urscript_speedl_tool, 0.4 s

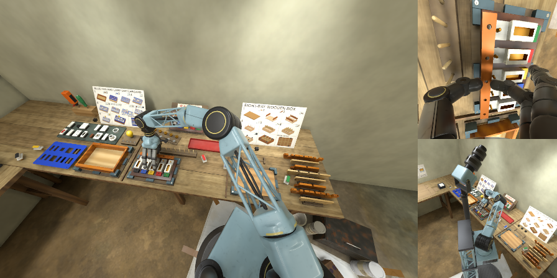R -348 798 483, -3 97 -22, -15 -22 -96, 13, tips 0 -21 158, 30 95 177, 0 15 161, -30 94 176. Base. Head 35 52. Camera 864, 0 79 61, 100 0 0

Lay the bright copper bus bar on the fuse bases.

speedl(in_tool([-0.002, 0.035, 0.012, -0.04, -0.01, 0.00]), a=5)
rq_move(254)
set_thumb([0.000, 0.000, 0.000])
set_index([0.000, 0.000, 0.000])
set_middle([0.000, 0.000, 0.000])
set_ring([0.000, 0.000, 0.000])
set_base([0.000, 0.000, 0.000])
set_head([0.00, 0.00])
